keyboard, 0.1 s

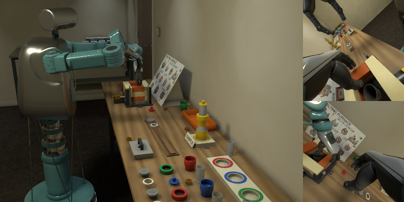R -121 435 1854, -9 99 5, 98 8 20, 49, tips 15 14 124, 21 79 126, 4 79 126. L -94 552 1986, -1 100 1, -26 -1 97, 49, tips 15 -15 125, 21 -79 125, 4 -79 125. Base. Camera 699, 0 32 95, 100 1 0

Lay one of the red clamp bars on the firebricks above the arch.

R> x1 L> a4 r6 w17 q4
